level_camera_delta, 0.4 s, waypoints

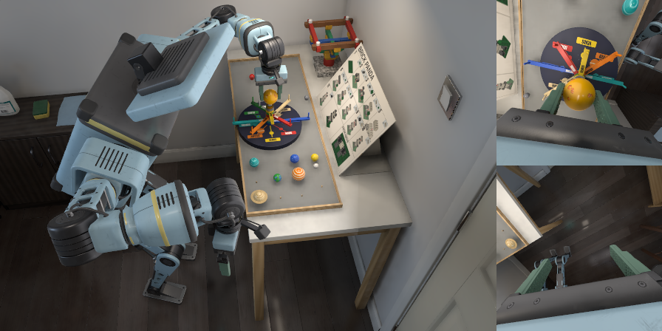R -67 978 539, 0 100 0, -18 0 -98, 110. L 53 1130 1255, 0 100 -1, -99 0 -10, 54. Base. Camera 1299, -2 77 63, 100 3 0

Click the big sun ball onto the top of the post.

R500500500 L500507500500500500498 B500500500
